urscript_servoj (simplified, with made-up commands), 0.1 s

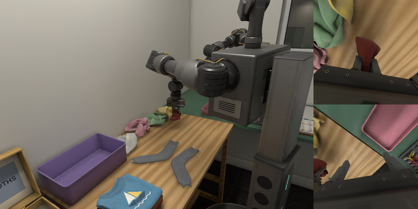R joints 108 42 -114 126 -73 4 18, 432 -280 192, 0 0 -100, -44 -90 0, 100. L joints 94 -8 -119 79 -62 9 -61, 505 -26 85, 0 0 -100, -87 -49 0, 19. Torso joints 756. Base. Camera -331 881 662, 69 -62 -37, -68 -74 -4
right: servoj([1.8932, 0.7352, -1.9938, 2.1985, -1.2674, 0.0756, 0.3097])
right: rq_move(23)
left: servoj([1.6447, -0.1472, -2.0728, 1.3851, -1.0761, 0.1607, -1.0697])
left: rq_move(210)
set_torso([0.756])
set_base([0.000, 0.000, 0.0000])

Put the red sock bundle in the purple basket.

right: servoj([1.8937, 0.7336, -1.9934, 2.1995, -1.2679, 0.0755, 0.3123])
left: servoj([1.7076, -0.0678, -2.0581, 1.5205, -1.0793, 0.1581, -1.1258])
left: rq_move(212)
set_base([0.000, 0.000, 0.0001])
